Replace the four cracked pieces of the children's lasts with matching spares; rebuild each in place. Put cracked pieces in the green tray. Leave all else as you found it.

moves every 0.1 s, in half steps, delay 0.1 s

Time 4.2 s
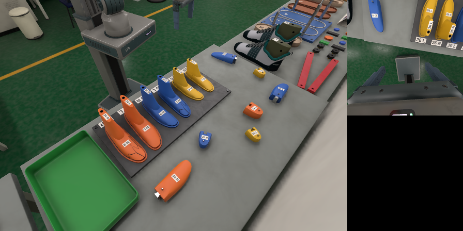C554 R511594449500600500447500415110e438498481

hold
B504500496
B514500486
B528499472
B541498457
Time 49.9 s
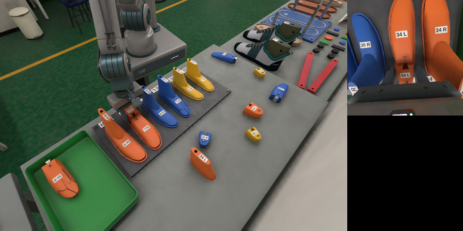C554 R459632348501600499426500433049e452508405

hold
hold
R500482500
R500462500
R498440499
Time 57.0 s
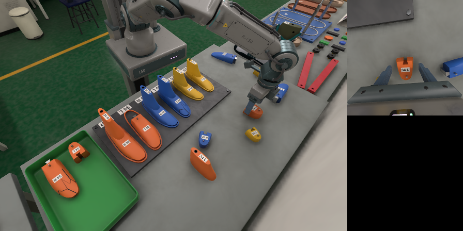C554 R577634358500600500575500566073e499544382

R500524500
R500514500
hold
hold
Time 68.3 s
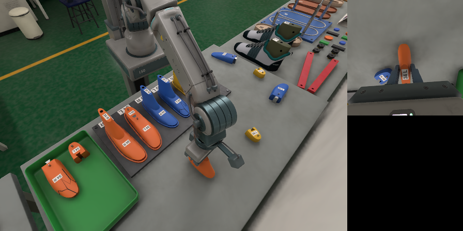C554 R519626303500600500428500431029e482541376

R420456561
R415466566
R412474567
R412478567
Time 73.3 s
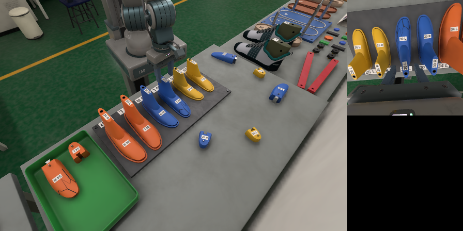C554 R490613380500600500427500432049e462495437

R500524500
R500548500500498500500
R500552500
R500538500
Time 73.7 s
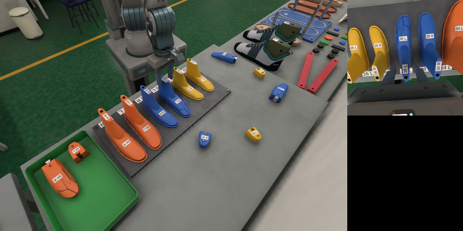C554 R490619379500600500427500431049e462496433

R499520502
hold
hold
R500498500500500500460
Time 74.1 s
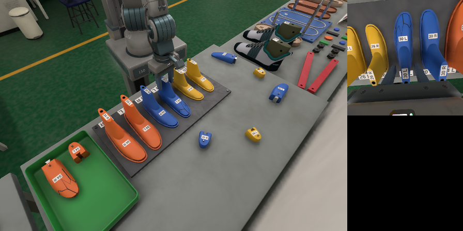C554 R490623380500600500427500431049e463497429

R500500500501500498460
R500500500501500498462
R500500500500500500500
hold
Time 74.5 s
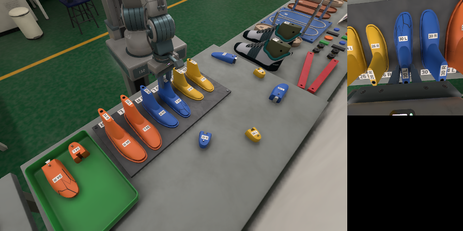C554 R490623380500600500427501431026e463497429

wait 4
R500498500
R500496500
hold
R500494500
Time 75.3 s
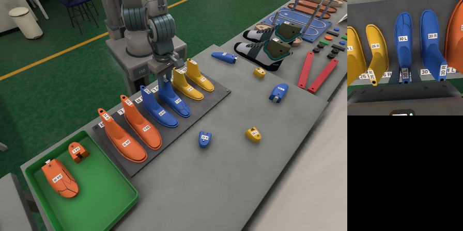C554 R490623380500600500427500431026e463497429

R500494500
R499494502
R499494502
R498492499
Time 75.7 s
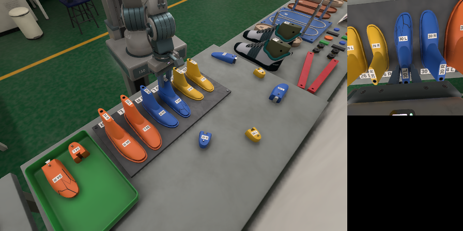C554 R490622380500600500427500431026e463497430

R498480499
R500468500
R499474502
hold
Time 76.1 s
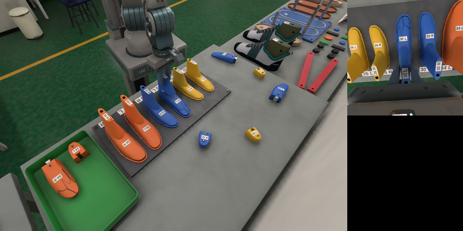C554 R490617380500600500427500431026e462496433

hold
hold
hold
R528492479
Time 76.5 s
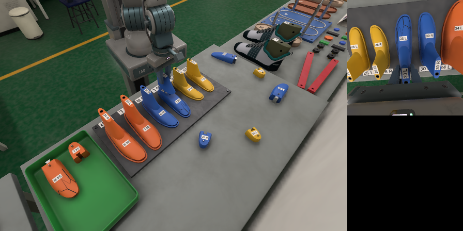C554 R490617380500600500428500431026e462496434

R556488455
R580494437e518522432
R587506431
R590512430
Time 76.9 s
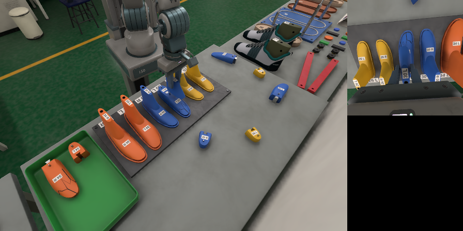C554 R500616372500600500428500431026e464498427

R591516430
R591518430
R590522430
R588526429
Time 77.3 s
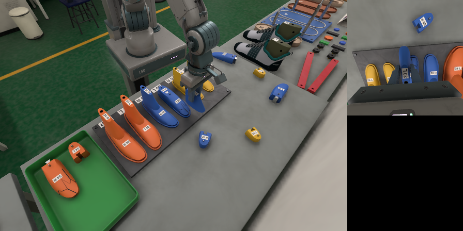C554 R518619358500600501427500431026e473507410

R586532433
R577544440
R562552451
R538550470
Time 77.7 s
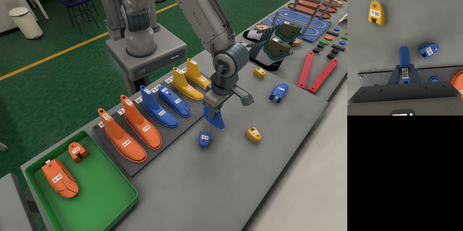C554 R537627343500600501428500431026e484519396

R515538489
R501518498
R497506501498500499520
hold
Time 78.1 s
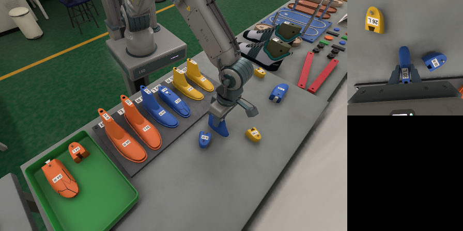C554 R541633340500600500428500431026e489526391

hold
hold
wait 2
R500470500
R494442504
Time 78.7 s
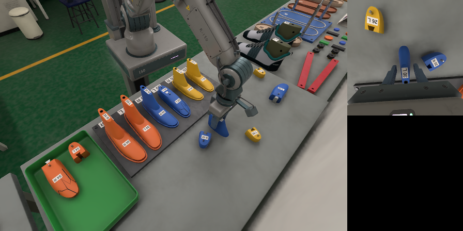C554 R540633340500600500427500431046e489526391

R467442524
R438466544500500500519
R421488555
R417500558502502501500
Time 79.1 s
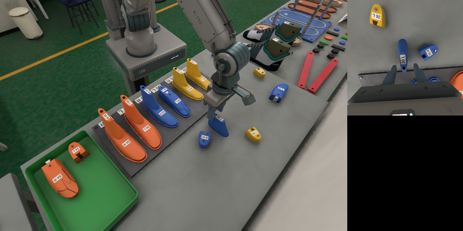C554 R536625343500600500428500431046e483518398

R419510559
R419514559e456466536
R417514560e458468537
R417514558500502500500e461470539
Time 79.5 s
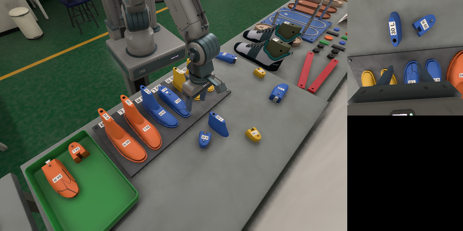C554 R518625357500600500427500432065e474509406

R426512553
R439512547
R463508529
R486502509
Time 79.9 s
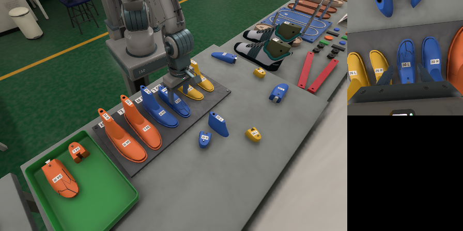C554 R502628368500600499426500432065e467504414

hold
hold
hold
R500520500
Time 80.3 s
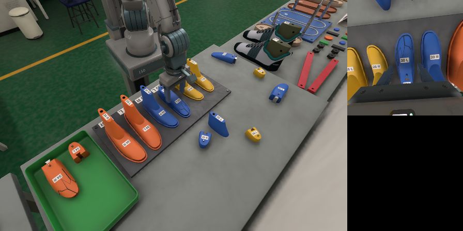C554 R500629369500600500426500432065e467503415

R499538497
R499542497
R500530500
R499516502
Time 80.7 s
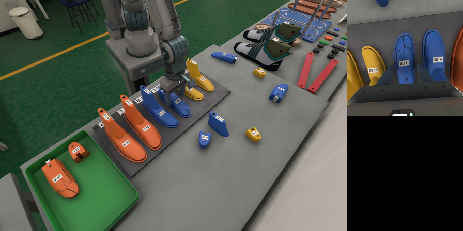C554 R500634368500600500426500433065e468506410

hold
hold
R500500500500500500460
R500500500500500500460
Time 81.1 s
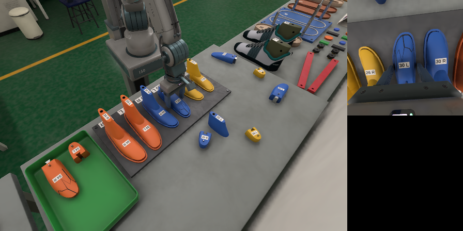C554 R500637369500600500426500433065e469507409

R500500500500500500460
R500500500500500500490
R500500500500500500490
R500500500500500500490
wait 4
R500498500502500501500
R500496500
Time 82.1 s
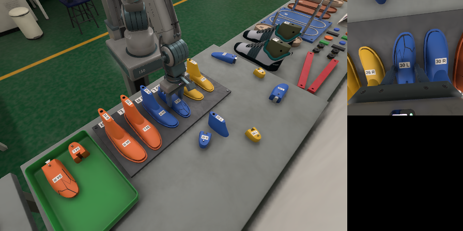C554 R500637369500600500426500433050e469507409

R500494500
R500492500501500503500
R500490500
R501490498
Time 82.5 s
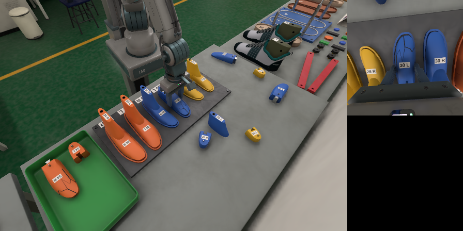C554 R500635369499600501426500432050e469506409

R501488498
R500486500
hold
R500494500
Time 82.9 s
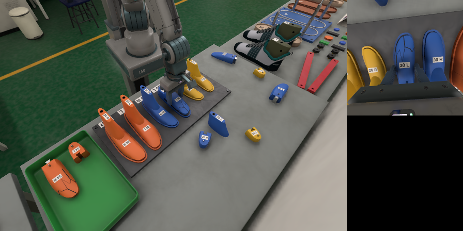C554 R500633368499600501426500433050e468506410

hold
hold
hold
R500482500
R499462497
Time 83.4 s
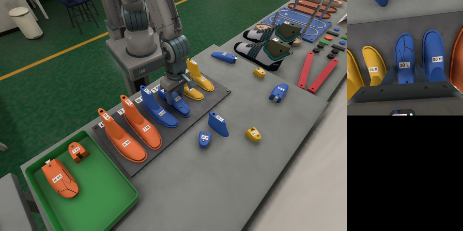C554 R500633368499600501426500433050e468505411

R495436492
R488422482
R475420460
R461428440
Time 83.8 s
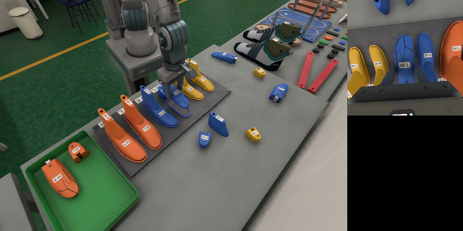C554 R499619366499600501426500432050e465501418

R449446420
R443462414500498500500
R441478409
R439488408
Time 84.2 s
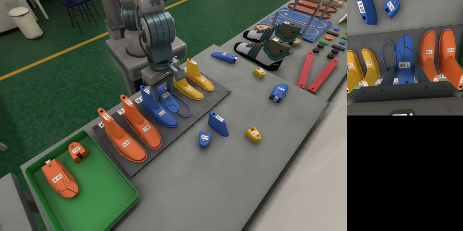C554 R490609352499600502427501432050e461501417

R438496405
R438500405498498499500
R440504406
R439508408
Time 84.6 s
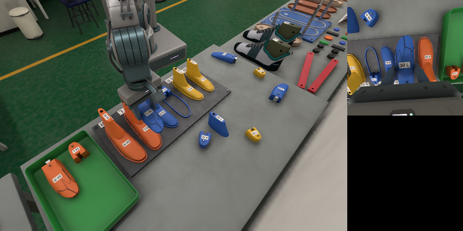C554 R477608333500600502427501431050e457507406

R439512408
R439516408e470554435
R441520409498498499500
R440526410
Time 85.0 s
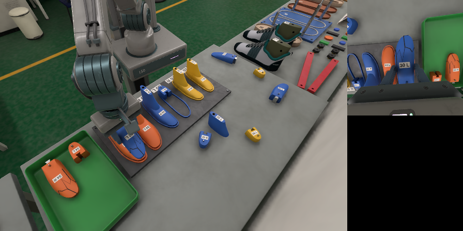C554 R465610314500600501428501431050e452517393

R444534412
R445544414
R449556420
R454568431497498501500
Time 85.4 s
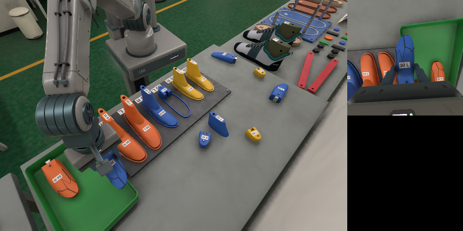C554 R451618294500600501428501430050e447533379

R466580448
R479586466
R491570484
R498546495
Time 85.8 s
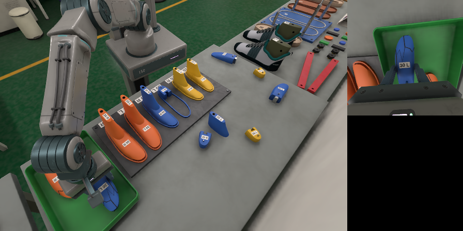C554 R445632284500600500429500430050e444550369

R502518501
R501506503500500500513
hold
hold
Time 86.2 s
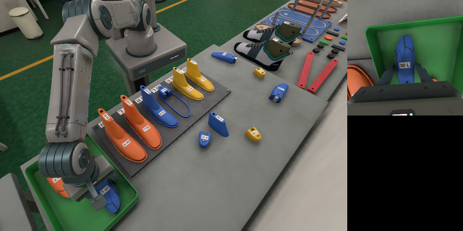C554 R445638284500600500429500430063e444553367

hold
hold
R500500500
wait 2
R504464501
R512428507500496500500
R542418525500488500500
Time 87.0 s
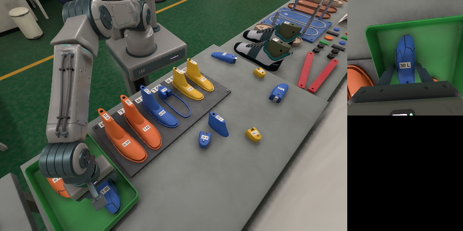C554 R445637284500600500429500430063e444552368

R573438543500480500500
R597460555500474500500
R602472559500470500512
R603482561501470498500
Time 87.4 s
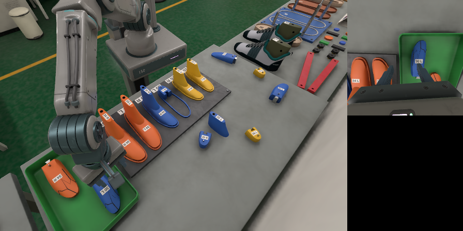C554 R458623291500600499438499421063e449538375

R604488559503470499500
R605492560502470501500e530466527
R605494560500470500500
R603498561500470500500
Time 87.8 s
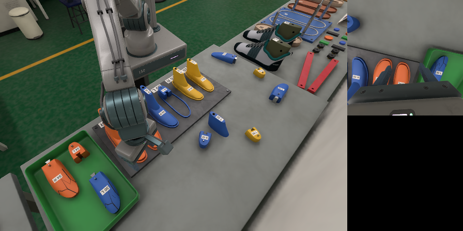C554 R479620303500600500457500410075e456529381

R603498561501470498500
R605500560501470498500
R605502560500470500500
R605504560500470500500
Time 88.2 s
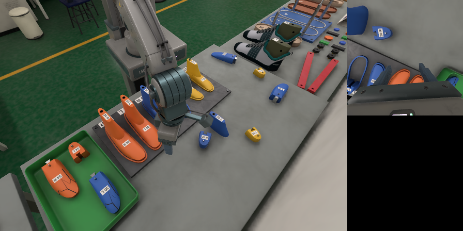C554 R501620316500600500477500403075e464524386

R605504562500470500500
R603504561500470500500
R604504559500472500500
R604508559503472499500
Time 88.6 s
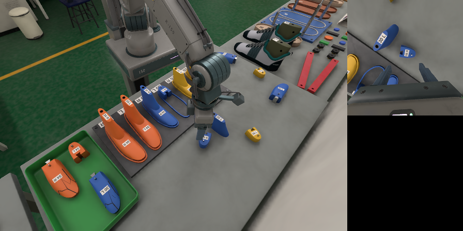C554 R522621329500600499498499400075e473522389

R604508559501470498500
R604508559500470500500
R605506562500470500500
R605506562500470500500
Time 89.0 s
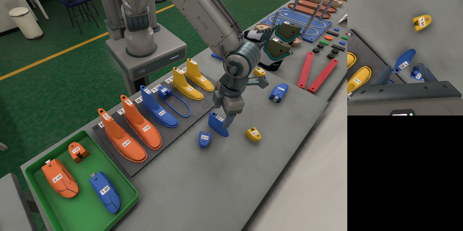C554 R544623341500600500519500402075e483524390

R604506559500470500500
R604506559500470500500
R604508559500470500500e558534505
R603508561501470498500
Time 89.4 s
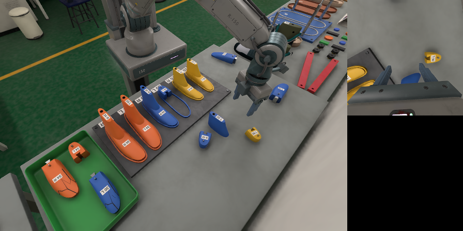C554 R565624353500600500540500408075e496529392

R604508559501472498500
R604510559500472500500
R605510560498470499500
R603510561498470499500
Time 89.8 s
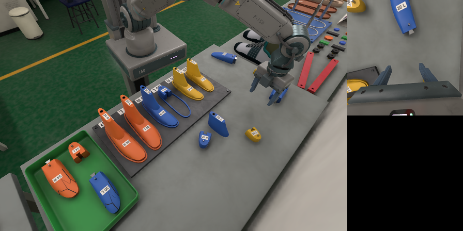C554 R587626366500600500558501419075e509538394

R601510561500470500500
R595514554500474500500
R583516547501478498500
R549510528501486498500
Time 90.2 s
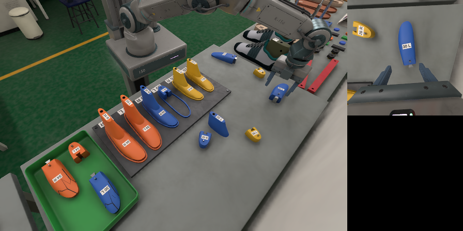C554 R608628378499600500574501433075e525550401

hold
hold
R498498499498500499500
hold
